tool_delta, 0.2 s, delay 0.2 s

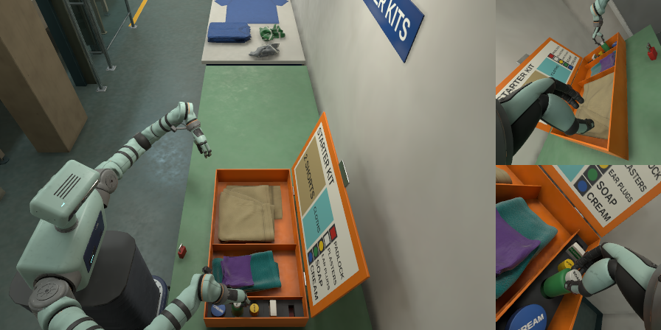R -32 1114 367, 2 100 1, 100 -2 1, 18, tips 13 23 105, 17 54 105, 3 55 105. L -192 996 967, 16 97 -20, -62 26 74, 32, tips 13 -17 104, 18 -62 105, 3 -62 105. Base. Camera 1238, 0 74 67, 100 0 0

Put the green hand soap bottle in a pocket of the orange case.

R500500505500500500485t502518494i499489496m501495498 L500500500500500500501t500500500m500500500 B500500500
